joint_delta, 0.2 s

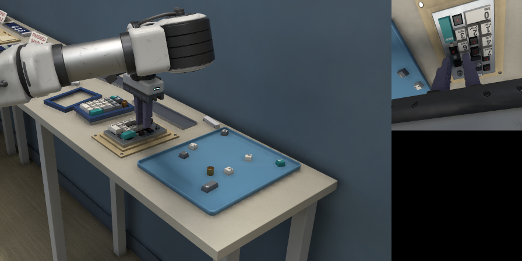R joints 23 100 -101 110 -84 76 -108, 645 237 56, -1 0 -100, -22 98 0, 21. Torso joints 626. Base. Camera 225 -798 593, 43 78 -45, 88 -47 3

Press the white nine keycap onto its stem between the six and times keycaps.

R517512512489516513486500 B500500500
